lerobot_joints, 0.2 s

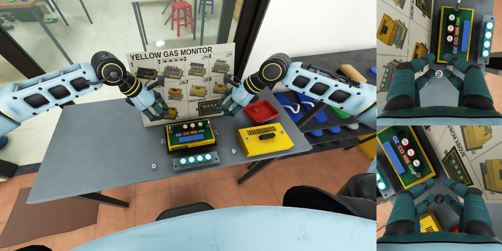R joints 67 73 -71 116 93 -65 66, 466 -224 117, 21 40 -89, 89 -46 0, 15, tips 19 -16 131, 19 15 131, -19 16 131, -19 -16 131. L joints 86 37 -88 102 -83 66 -113, 472 19 141, 3 -45 -89, -100 -8 0, 15, tips 19 15 131, 19 -15 131, -19 -17 132, -19 16 131. Torso joints 683. Base. Head -11 56. Camera 123 -14 551, 55 -11 -83, -19 -98 0
{"right_j1.pos": 66.9, "right_j2.pos": 73.4, "right_j3.pos": -71.1, "right_j4.pos": 115.6, "right_j5.pos": 93.3, "right_j6.pos": -64.6, "right_j7.pos": 66.1, "right_grip.pos": 13, "right_thumb_x.pos": 18.8, "right_thumb_y.pos": -15.5, "right_thumb_z.pos": 131.3, "right_index_x.pos": 18.6, "right_index_y.pos": 15.5, "right_index_z.pos": 130.9, "right_middle_x.pos": -18.6, "right_middle_y.pos": 16.2, "right_middle_z.pos": 131.1, "right_ring_x.pos": -18.6, "right_ring_y.pos": -16.4, "right_ring_z.pos": 131.3, "left_j1.pos": 86.5, "left_j2.pos": 37.4, "left_j3.pos": -87.9, "left_j4.pos": 101.8, "left_j5.pos": -82.6, "left_j6.pos": 65.7, "left_j7.pos": -113.3, "left_grip.pos": 13, "left_thumb_x.pos": 18.5, "left_thumb_y.pos": 15.4, "left_thumb_z.pos": 130.8, "left_index_x.pos": 18.6, "left_index_y.pos": -15.3, "left_index_z.pos": 130.8, "left_middle_x.pos": -18.6, "left_middle_y.pos": -16.5, "left_middle_z.pos": 131.7, "left_ring_x.pos": -18.6, "left_ring_y.pos": 16.4, "left_ring_z.pos": 131.5, "t1.pos": 683.3, "forward.pos": 0.0, "left.pos": 0.0, "turn_left.pos": 0.0, "pan.pos": -10.9, "tilt.pos": 56.0}

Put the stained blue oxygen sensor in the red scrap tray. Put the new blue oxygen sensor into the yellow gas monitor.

{"right_j1.pos": 63.6, "right_j2.pos": 81.9, "right_j3.pos": -71.2, "right_j4.pos": 114.4, "right_j5.pos": 91.2, "right_j6.pos": -58.5, "right_j7.pos": 73.3, "right_grip.pos": 13, "right_thumb_x.pos": 18.8, "right_thumb_y.pos": -16.1, "right_thumb_z.pos": 131.3, "right_index_x.pos": 18.6, "right_index_y.pos": 15.9, "right_index_z.pos": 131.0, "right_middle_x.pos": -18.6, "right_middle_y.pos": 13.2, "right_middle_z.pos": 130.3, "right_ring_x.pos": -18.6, "right_ring_y.pos": -11.6, "right_ring_z.pos": 129.5, "left_j1.pos": 85.5, "left_j2.pos": 29.3, "left_j3.pos": -88.9, "left_j4.pos": 100.4, "left_j5.pos": -84.8, "left_j6.pos": 63.9, "left_j7.pos": -110.2, "left_grip.pos": 13, "left_thumb_x.pos": 18.5, "left_thumb_y.pos": 15.3, "left_thumb_z.pos": 131.0, "left_index_x.pos": 18.6, "left_index_y.pos": -15.7, "left_index_z.pos": 131.0, "left_middle_x.pos": -18.6, "left_middle_y.pos": -13.1, "left_middle_z.pos": 130.3, "left_ring_x.pos": -18.6, "left_ring_y.pos": 12.9, "left_ring_z.pos": 130.1, "t1.pos": 683.2, "forward.pos": 0.0, "left.pos": -0.1, "turn_left.pos": 0.0, "pan.pos": -11.0, "tilt.pos": 56.0}
